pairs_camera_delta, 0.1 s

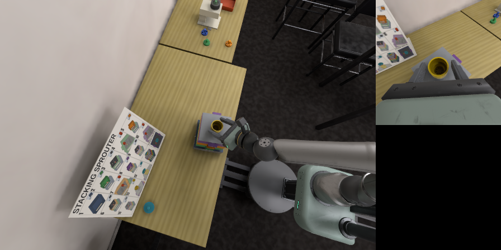R 122 4 715, -57 -33 75, 70 -68 24, 64. Base. Camera 906, 4 -29 -96

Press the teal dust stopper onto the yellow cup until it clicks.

position x=-1 y=-4 z=-21 rotation rx=+0.0 ry=-0.1 rz=-0.2 | base forward=+0 left=+0 turn_left=+0.0
